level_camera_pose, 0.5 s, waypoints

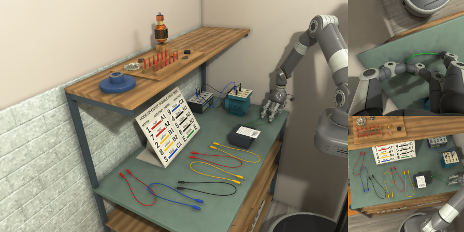R 611 892 1526, -5 100 -4, -81 -6 -58, 0, tips 0 -12 158, 30 94 176, 0 6 161, -30 94 176. Base. Camera 910, -3 49 87, 100 6 0
R653723631495600496419494442000t500500500i500500500m500500500r500500500 B500500500

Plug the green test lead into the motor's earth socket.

R654726632496600497419495442000t500516489m500473479r500500501
